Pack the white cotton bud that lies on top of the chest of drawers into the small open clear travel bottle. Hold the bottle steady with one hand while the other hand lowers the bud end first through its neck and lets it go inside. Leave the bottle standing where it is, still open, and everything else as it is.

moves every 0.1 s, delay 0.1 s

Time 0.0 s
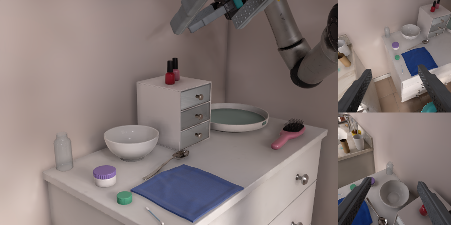C517 R510518495415550483480499598080e593549502 L513509367460561568585498552080e558524289

hold
R495505496 L499507503
R486512491500501500500 L497517508
R476519486500504499500 L495528512
R469524482500507499500 L494536516499500500500
R476520485500507499500 L495530513
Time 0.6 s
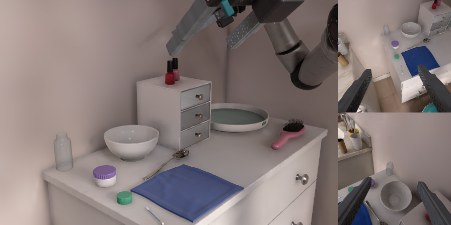C517 R503524491415551486483499599080e593550501 L511518371460562568585498552080e559528289

R489509493e493505497 L498514507
Re489509494
R498501499500501500496e488509494 L500502501500500500460
R485512492500506499500e486507495 L497517507499500500460
R471523484500513498500e484500499 L494535515499500499465
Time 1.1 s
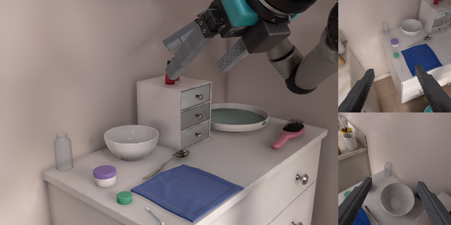C517 R497529487414551492490499599076e589552500 L510524374460562567585499552067e559532290

R465528480500516497500e481491503 L492543519499500499500
R467527480500515497500 L492542518499500500500
R469527481500515498500e468495496 L494540517498500500500
R469528480499516498500e458509483 L495541518
R468527478499515498500e454513475 L494541518499500500500
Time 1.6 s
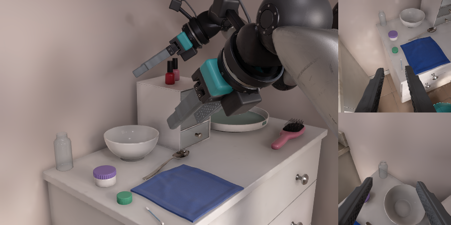C517 R478545477419556518521500598076e572551497 L507548385461564566585499552036e560545296

R468528477499515498500e455509473 L495542518499500500500
R468528477499515498500e458496479 L496542518498500500500
R471527480500514498500e462479489 L495538517
R475524485500512498500e467471494 L495533515499499500500
R476526488499512498500e468474489 L495534515
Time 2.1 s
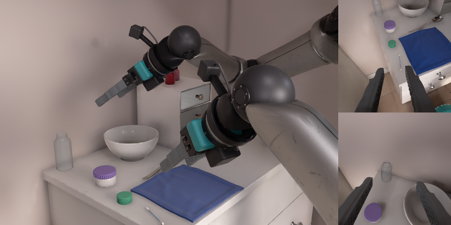C517 R463558467428558537545500589076e554549488 L504567394461565565585500552036e560554302

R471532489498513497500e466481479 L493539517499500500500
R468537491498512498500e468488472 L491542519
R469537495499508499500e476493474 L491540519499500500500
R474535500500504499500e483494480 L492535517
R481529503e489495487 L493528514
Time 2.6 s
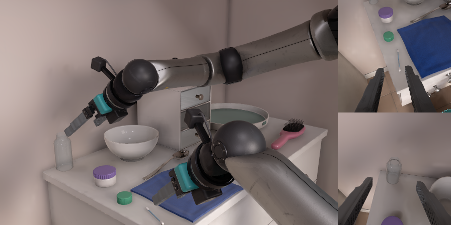C517 R447575463438561550562500578076e537540477 L500588404461567563585500552036e562563311

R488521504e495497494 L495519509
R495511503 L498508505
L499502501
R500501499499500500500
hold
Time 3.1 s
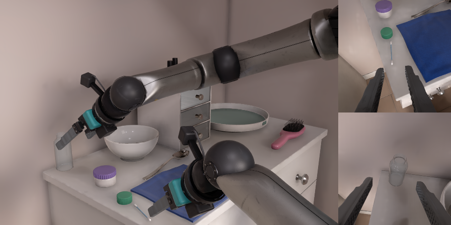C517 R442582465439561550563500578076e534539473 L498595407461567563585500552036e562567316

hold
R492509511500500500494e498496499 L493504508500500500483
R483518522e494492496 L486509517
R477523526e492494490 L483512522
R477524522e490499483 L483512521
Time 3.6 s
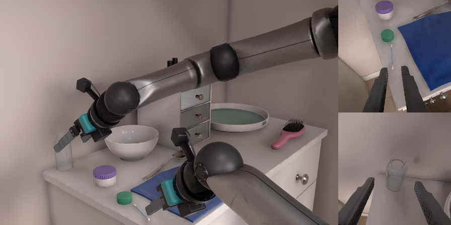C517 R436589472439562550563500578070e532537471 L493598413461567564585500552019e558568322

R481520517e491500481 L486513516
R485514512e492499482 L490514512
R492507506 L495513507
L498511502
L500507500
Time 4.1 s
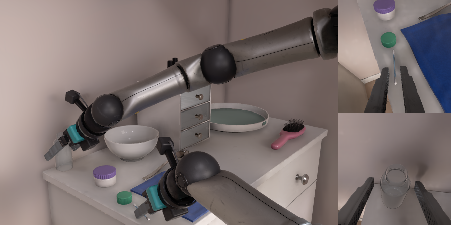C517 R430595478439562550563500578070e528537463 L489604419461567564585500552019e556568329

L500505500
L500505500499500499500
hold
R500501501500500500466 L500505500499500499481
hold
hold
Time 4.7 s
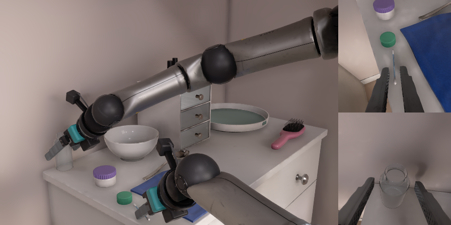C517 R430595478439561550563500578066e528537463 L489604419462566564586499552013e556568329

hold
hold
R499500500 L500505498499499500500
R500498499 L500504498
R503489497 L500499497499499498500
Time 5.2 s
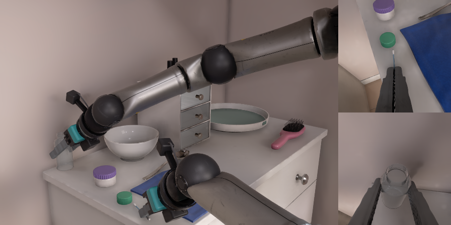C517 R430595478439561549563500578043e528537463 L489604419461566564585500552001e556569329

R506478494500499500490 L501491496501497496500
R512469488500495500500 L503476495504494492500
R518467483500490499500 L505464494507491488500
R519475482500485500500 L504457493508489486500
R519485482500482500500 L503455492508488486500
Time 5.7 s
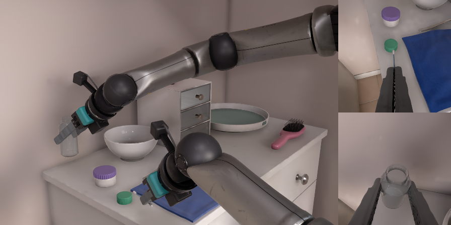C517 R436582472434562543554500584043e532531475 L490593417464567565578484560001e555567327

R519492481500481500500 L501454492507488486500
R518496480500481500500 L500455493507489485500
R518500480500480499500 L498455493507489485500
R519501481499481499500 L497457493507489485500
R519501481499481500500 L497463494507489485500
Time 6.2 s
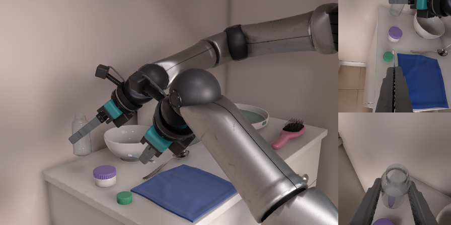C517 R446579461423562518522500598043e543528489 L490569412468568566556457571001e549561327

R519502480500481500500e516493515 L497473496507489485500
R519502480500481500500 L498486498506489485500
R519501480500481500500 L499494500506489485500
R519501481499481500500 L500498500506489485500
R519501480499481500500 L501500500506489485500
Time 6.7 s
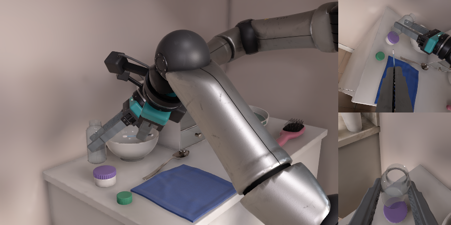C517 R456580450422562490487500599043e551525497 L489559410473568568525437573001e544557330

R520501480500480500500 L501501500505488485500
R520501480500480500500 L501501500505488485500
R520501481500481500500 L500500500505488485500
R520501480500481500500 L500500500505489485500
R524502477500482500500 L501500501504489485500
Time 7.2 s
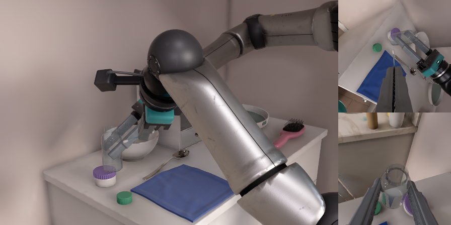C517 R467580440430561463453500588043e557522501 L489559410478568570490427568001e544558332

R529503472500483500500 L501501501504489485500
R533509469500488499500e501502500 L501500500504488485500
R534516468e500512498 L501500500504488484500
R530524472499498500500e500519497 L500500500504489484500
R523527478e500525495 L500500500504489484500
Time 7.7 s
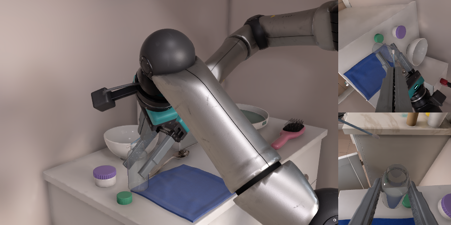C517 R483585424440562449436500577043e559522502 L490559411483569571455431557001e543558335

R515525485e501524495 L501500500503488485500
R509520491e502521495 L501500500503488485500
R504511496e502511497 L501500500503489485500e500501509
L501501501502489484500
R500500500500501500500 L500501502502488484500
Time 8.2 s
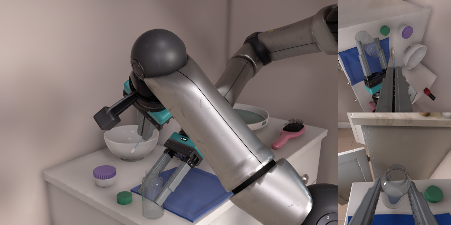C517 R489596418440562449435500576043e560533500 L490559411488569572427445540001e543559339

L500502503502488485500
L501504505502489485500
L501507508502489484500
L500508510501488484500
L500509511501488484500
